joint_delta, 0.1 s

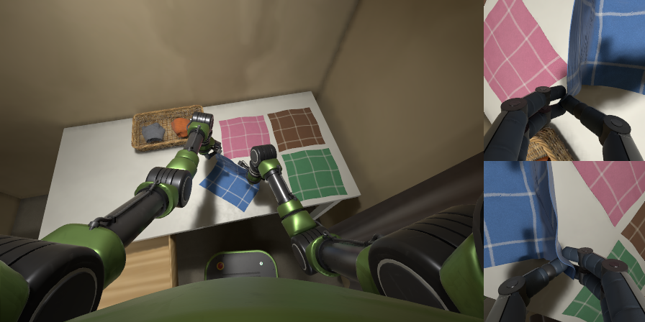R joints -17 4 84 17 -96 51, 496 -95 915, 35 -15 -92, 75 -54 37, 0, tips 0 -4 142, 12 6 145, -12 6 145. L joints -10 33 42 -4 -93 -28, 632 96 915, 25 -29 -93, -75 55 -37, 0, tips 0 5 142, 12 -7 146, -12 -4 144. Torso joints 828. Base. Head -3 62. Camera 99 -3 1814, 47 -2 -88, -5 -100 0

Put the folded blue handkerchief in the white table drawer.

R495493495521498499500t500507496i500492496m500493496 L505480521493478500500t500491495i500510496m500507497 B500500500
